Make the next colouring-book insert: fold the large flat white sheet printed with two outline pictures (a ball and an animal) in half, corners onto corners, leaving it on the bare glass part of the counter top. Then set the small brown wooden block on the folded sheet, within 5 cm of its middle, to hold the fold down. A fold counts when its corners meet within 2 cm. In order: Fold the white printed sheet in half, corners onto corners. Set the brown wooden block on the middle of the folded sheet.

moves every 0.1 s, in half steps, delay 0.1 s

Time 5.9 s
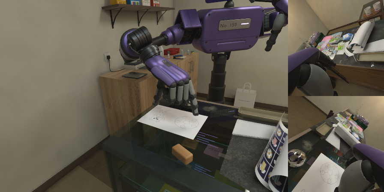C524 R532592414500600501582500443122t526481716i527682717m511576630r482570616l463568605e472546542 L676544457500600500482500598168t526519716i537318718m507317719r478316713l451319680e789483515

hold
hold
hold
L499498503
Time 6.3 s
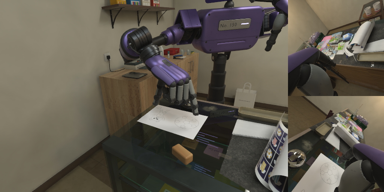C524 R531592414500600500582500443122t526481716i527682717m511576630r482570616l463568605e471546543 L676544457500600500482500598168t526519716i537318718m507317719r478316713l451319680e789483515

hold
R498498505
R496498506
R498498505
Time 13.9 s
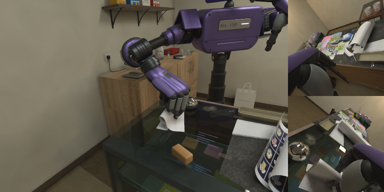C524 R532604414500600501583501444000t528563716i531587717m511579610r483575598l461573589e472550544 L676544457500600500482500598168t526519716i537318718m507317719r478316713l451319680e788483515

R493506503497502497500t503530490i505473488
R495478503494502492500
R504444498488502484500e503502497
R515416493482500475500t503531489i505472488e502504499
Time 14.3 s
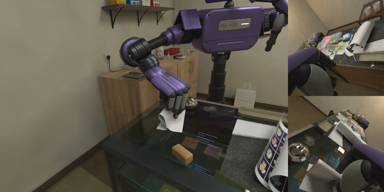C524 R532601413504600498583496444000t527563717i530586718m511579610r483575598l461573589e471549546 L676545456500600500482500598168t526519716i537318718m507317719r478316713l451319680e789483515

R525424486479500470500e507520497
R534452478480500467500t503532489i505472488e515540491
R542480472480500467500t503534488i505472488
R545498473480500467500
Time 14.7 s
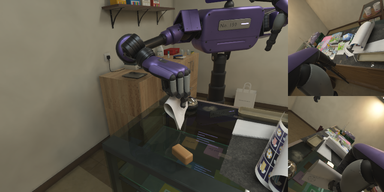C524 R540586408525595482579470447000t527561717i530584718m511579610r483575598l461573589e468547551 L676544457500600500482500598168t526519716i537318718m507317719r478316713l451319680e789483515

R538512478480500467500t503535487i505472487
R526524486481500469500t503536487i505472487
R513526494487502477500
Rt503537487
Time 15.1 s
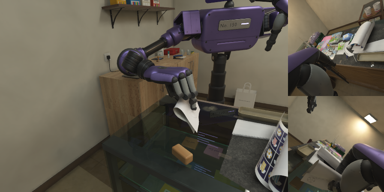C524 R549588402544584469570446453000t527560718i530583718m511579610r483575598l461573589e471562554 L676544457500600500482500598168t526519716i537318718m507317719r478316713l451319680e789483515

hold
hold
hold
R497500503
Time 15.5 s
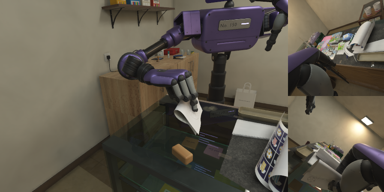C524 R549589402546583468568444453000t527560718i530584718m511579610r483575598l461573589e473566555 L676544457500600500482500598168t526519716i537318718m507317719r478316713l451319680e788483515

hold
hold
R491512509499500498500
R482524513497500497500
R473528519
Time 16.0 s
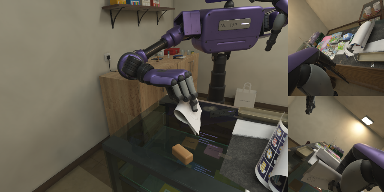C524 R549589402546583468568444453000t527560718i530584718m511579610r483575598l461573589e473566555 L676544457500600500482500598168t526519716i537318718m507317719r478316713l451319680e788483515

R470526525
R468522526506500504500
R470520525511498510500
R474516521516498519500
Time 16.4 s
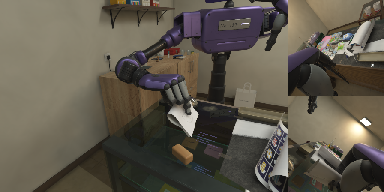C524 R543595406546582467568443453000t527560718i530584718m511579610r483575598l461573589e472568561 L676544457500600500482500598168t526519716i537318718m507317719r478316713l451319680e788483515

R480512518519500527500e491442458
R483510515519500531500e497442451
R484510514519500531500e508462446
R487510510519502531500e524498438
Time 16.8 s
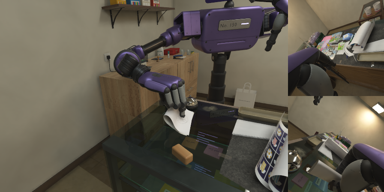C524 R538600410531593480577463448000t526561718i530584718m511579610r483575598l461573589e468555557 L676544457500600500482500598168t526519716i537318718m507317719r478316713l451319680e788483515

R493512508516502530500e537524432
R498510505516500530500e547536425
R498510505516500530500e554538418
R502512504516500530500i506470486e554530418
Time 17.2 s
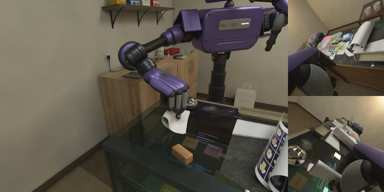C524 R534603412509599496582490444000t526562718i530585718m511579610r483575598l461573589e472554547 L676544457500600500482500598168t526519716i537318718m507317719r478316713l451319680e788483515

R501512502514500526500t503534488i505471487
R496506506509500520500t502516495i502491496m500499505r499499503l501499503
R492502510503500512500t500485500i498526502m500497512r499499507l502497510
R492502510501500506500t500465500i496545502m500499512r500494512l501498509
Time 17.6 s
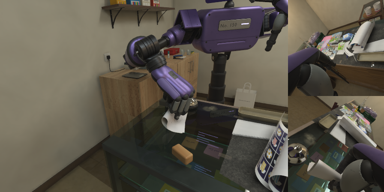C524 R533604413491599508582512444000t527562718i531586719m511579611r483575599l461573589e478555535 L676544457500600500482500598168t526519716i537318718m507317719r478316713l451319680e788483515

R493502508503500505500t500458500i496552500m499500511r500497513l501497511
R496504506503498505500t500473500i497547500m499502506
R498510505504498505500t500492500i498536498m500500504r500500504
R496512506505500506500i498528498m500499505r500500502l501500502
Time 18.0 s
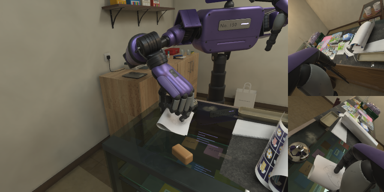C524 R531602414486599509581516444053t526524717i527630718m511577625r482570614l462569603e478554534 L676544457500600500482500598168t526519716i537318718m507317719r478316713l451319680e788483515

R496512506505500506500i499521499
R498514505506500508500i499514500
R498514505507500510500i499508502
R498514505507500510500i499505502
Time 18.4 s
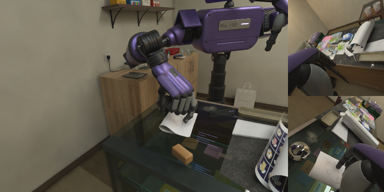C524 R530601415484598511581519444063t526524718i526650716m511576630r482570616l463568604e479553533 L676544457500600500482500598168t526519716i537318718m507317719r478316713l451319680e788483515

R496516506507500510500i499502502
R496518506507500510500i500500502
R494518507508500512500i500497502
R493518508509500514500i500495501
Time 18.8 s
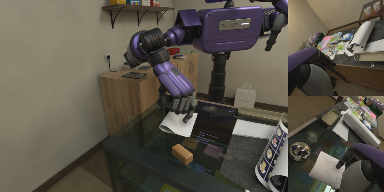C524 R530600415482597513580523445064t526524718i525651719m511576630r482570616l463568604e480553531 L676544457500600500482500598168t526519716i537318718m507317719r478316713l451319680e788483515

R491518509509500514500i501492501
R489518510509500514500i501489501
R489518510510500513500i501490501
R493516508510500513500i501492500
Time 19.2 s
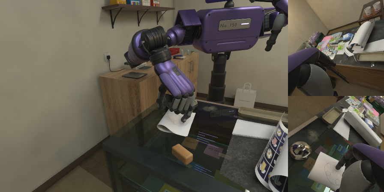C524 R529599416477596515579527445061t526524718i525645720m511576630r482570616l463568604e481552529 L676544457500600500482500598168t526519716i537318718m507317719r478316713l451319680e788483515

R495514509508500512500
R495512509508500512500
R493508508508498512500
R494508507507498510500
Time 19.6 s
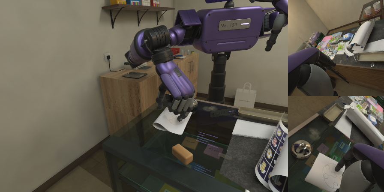C524 R527599417473594519577533446056t526524718i526636720m511576630r482570616l463568604e483552526 L676544457500600500482500598168t526519716i537318718m507317719r478316713l451319680e788483515

R496508506507500510500i500502500
R494506507507500510500i500503500
R494504507506498508500i500504500
R496504506506498508500i500504500
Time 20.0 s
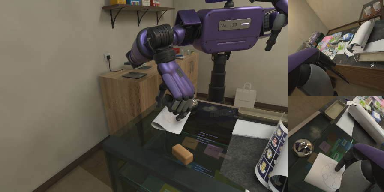C524 R526598417468592522576539447056t526524718i527636719m511576630r482570616l463568604e485551524 L676544457500600500482500598168t526519716i537318718m507317719r478316713l451319680e788483515

R498504505i500504500
R500504504503500505500i500504500
hold
hold
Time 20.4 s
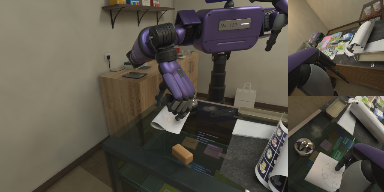C524 R525598418465590524574543449058t526524718i526639719m511576630r482570616l463568604e486550522 L676544457500600500482500598168t526519716i537318718m507317719r478316713l451319680e788483515

hold
R502508504t500509499i500492500
R503510503t500512499i500488500
R503510501500500500500t500512500i500489500
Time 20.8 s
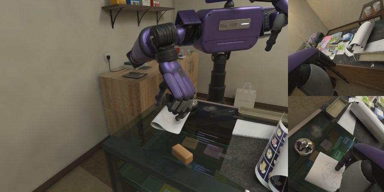C524 R525598418464590524574543449056t527526718i526638719m511576630r482570616l463568604e486550522 L676544457500600500482500598168t526519716i537318718m507317719r478316713l451319680e788483515

R503506501499500498500t500501500i500498500m500500499
R503504503498498496500t501511499i501490499m500500496r500500497l500500497
R503506503497498495500t501523496i502478496m500499494r500500495l501500495
R501506502494500492500t502534493i503468493m500499494r500500495l501501495
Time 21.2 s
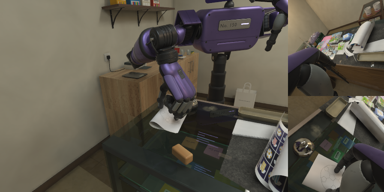C524 R526599417465591524575542449039t527536717i527626719m511576629r482570615l463568604e486551522 L676544457500600500482500598168t526519716i537318718m507317719r478316713l451319680e788483515

R498504501493502490500t499493502i498507502m500500504r500500503l500500503
R497504503491500486500m500500504r500500504l500500503
R498506505489500485500l500500503
R494508507487502482500i499508501m500501502r500500501l501500501
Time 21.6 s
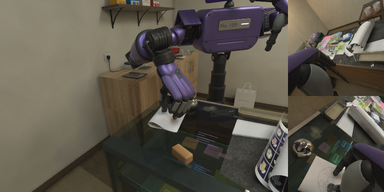C524 R527601417472594519578534447025t527546717i527617719m511576628r483570614l463569603e483552526 L676544457500600500482500598168t526519716i537318718m507317719r478316713l451319680e788483515

R493512508488500479500t500499500i499507501
R488512508488500479500i499508501
R488514508487502477500i499508501
R489516510488502479500
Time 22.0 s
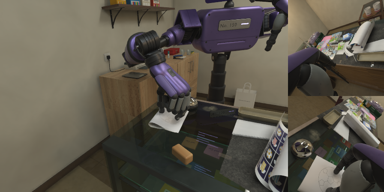C524 R527602417485598509582517445034t526539718i527622719m511576630r483570615l463568604e476552537 L676544457500600500482500598168t526519716i537318718m507317719r478316713l451319680e788483515

R489516510489500481500i499506501
R491516509490500483500
R493514508494502487500
R494512507499502494500i499500500
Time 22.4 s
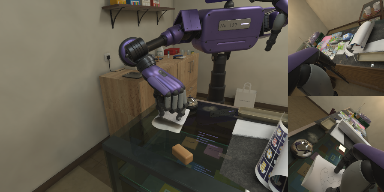C524 R527603417501600498583498444037t526539718i526628720m511577630r483570615l463568604e470551549 L676544457500600500482500598168t526519716i537318718m507317719r478316713l451319680e788483515

R495510504501500497500t500499500i500497499
R498492505501496497500i500496499
R501468511499492498500
R506442522500492500500t500498500e513498472
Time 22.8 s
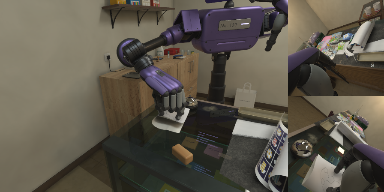C524 R526603417503600498583496445035t526540718i526626719m511577630r483570615l463568604e469551550 L676544457500600500482500598168t526519716i537318718m507317719r478316713l451319680e789483515

R512434536500492500500t500499500i500499500
R519466555500492500500
R519514566500490500500
R514546553502490499500
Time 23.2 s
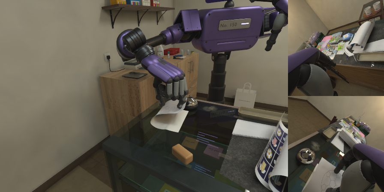C524 R529592424503600497587496450036t526538718i526626719m511576630r483570615l463568604e466544553 L676544457500600500482500598168t526519716i537318718m507317719r478316713l451319680e788483515

R504554531504492498500
R497550517
R495538509
R494518507
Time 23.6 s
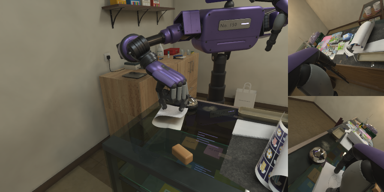C524 R532602431502600498590497456036t526538718i526625719m511576630r483570615l463568604e464542559 L676544457500600500482500598168t526519716i537318718m507317719r478316713l451319680e788483515

R498506505
R496486502t501500500
R492462493
R481442473e545570431
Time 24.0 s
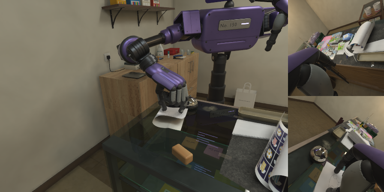C524 R532603431502600499590497456036t526539718i526625719m511576630r483570615l463568604e464543558 L676544457500600500482500598168t526519716i537318718m507317719r478316713l451319680e789483515

R472440454e573604400
R465464435e593604378
R462486423e602578367
R466508421e585534379
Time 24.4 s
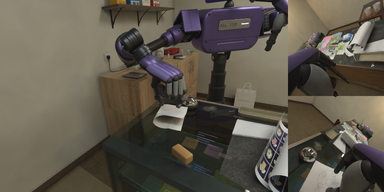C524 R526591421505600498589495455036t526539717i526625719m511576630r483570615l463568604e474557545 L676544457500600500482500598168t526519716i537318718m507317719r478316713l451319680e789483515

R467524425
R470540439
R479548459
R488546479
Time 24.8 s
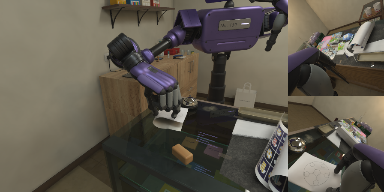C524 R518596405506600501590495456036t526539717i526625719m511576630r483570615l463568604e487561527 L676544457500600500482500598168t526519716i537318718m507317719r478316713l451319680e789483515

R497536493
R498520501
hold
hold
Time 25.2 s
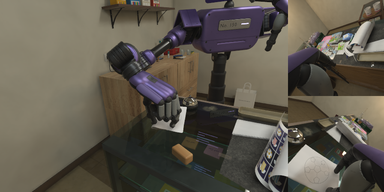C524 R517603401504600500590497456035t527539717i526625719m511576630r483570615l463568604e488563526 L676544457500600500482500598168t526519716i537318718m507317719r478316713l451319680e788483515

Rt499499501
hold
Rt498497501i500501500
R500488500499506498500t498487500i500509500
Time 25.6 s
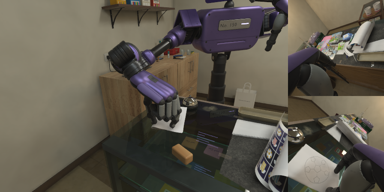C524 R517603401502600499590498455035t527540718i526625719m511576630r483570615l463568604e488563526 L676544457500600500482500598168t526519716i537318718m507317719r478316713l451319680e788483515

R500462496499518498500t498478500i500515500
R504432480499524498500t500483499i500513500
R511416462498526501500t501494500
R518424439498526501500
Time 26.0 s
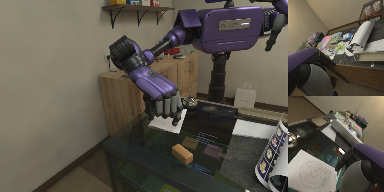C524 R517596399503600500584498446061t525521718i526639719m511576630r483570615l463568604e487561526 L676544457500600500482500598168t526519716i537318718m507317719r478316713l451319680e788483514

R524438423498526501500t501503500
R526452413498524501500t500502500
R530462407495524504500
R531476404494526505500
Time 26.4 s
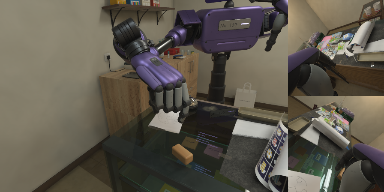C524 R521583382503600503572499430060t526522718i527641719m511576630r483570615l463568604e496553512 L676544457500600500482500598168t526519716i537318718m507317719r478316713l451319680e788483515

R531490404492528506500
R527508415492528506500
R523520430490526507500
R514528454487518506500
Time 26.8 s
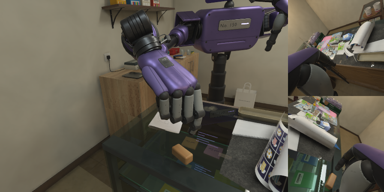C524 R528581362503600505557502418060t526523718i527641719m511576630r483570615l463568604e511545497 L676544457500600500482500598168t526519716i537318718m507317719r478316713l451319680e788483515

R506530475489508505500
R501524493
hold
R502500504
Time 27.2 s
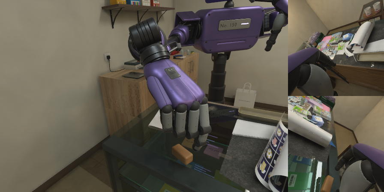C524 R529587354501600503550502413059t526523718i527641719m511576630r483570615l463568604e515546495 L676544457500600500482500598168t526519716i537318718m507317719r478316713l451319680e788483515

hold
hold
hold
hold
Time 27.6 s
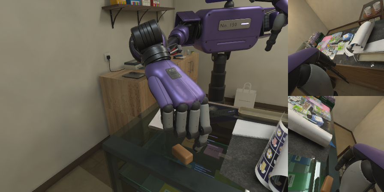C524 R529587354500600500550500413059t526523718i527641719m511576630r483570615l463568604e514548496 L676544457500600500482500598168t526519716i537318718m507317719r478316713l451319680e788483515

R502498504
hold
hold
R497520499
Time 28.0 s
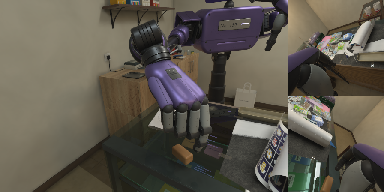C524 R530587354500600500550500413059t526523718i527641719m511576630r483570615l463568604e514548496 L676544457500600500482500598168t526519716i537318718m507317719r478316713l451319680e788483515

R496542495500498500500
R497558495500496500500
R499554498497496499500
R500540504
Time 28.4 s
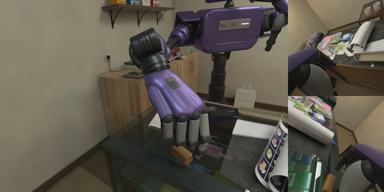C524 R529595352500600501552501414059t526523718i527641719m511576630r483570615l463568604e516550495 L676544457500600500482500598168t526519716i537318718m507317719r478316713l451319680e789483515

R498526505
R499512503498500501500
R500504504
hold
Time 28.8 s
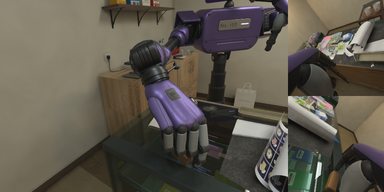C524 R529602352501600500553500415059t526523718i527641719m511576630r483570615l463568604e516553496 L676544457500600500482500598168t526519716i537318718m507317719r478316713l451319680e788483515

Rt500504500i500496500
Rt500512500i500488500
Ri500488500
Rt500511500i500488500
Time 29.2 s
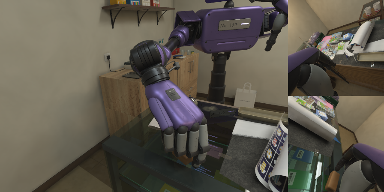C524 R529602352500600500553500415053t526527718i527636720m511576630r483570615l463568604e516553496 L676544457500600500482500598168t526519716i537318718m507317719r478316713l451319680e788483515

Rt500510500i500489500
Rt500498500i500499500
Rt500502499i500495499m500500498r500500498l500500499
Rt501508498i501490498m500499494r500500495l500500495
